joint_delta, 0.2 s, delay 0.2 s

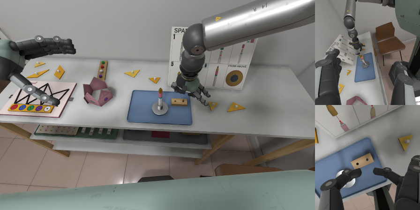R joints 118 25 -128 113 -62 3 -70, 523 -163 96, 18 -10 -98, -46 -89 1, 24, tips 0 -22 129, 23 101 130, 0 20 130, -23 102 129. L joints 26 81 -2 119 -59 58 127, 405 224 362, -4 -93 -36, -90 19 -40, 126, tips 0 76 145, 23 -74 147, 0 -74 147, -23 -74 147. Torso joints 670. Camera 125 -3 604, 56 -4 -83, -7 -100 0

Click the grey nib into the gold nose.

R424593534526536392097499t500500499i500502499m500500499r500499501 L499501500499500501499500
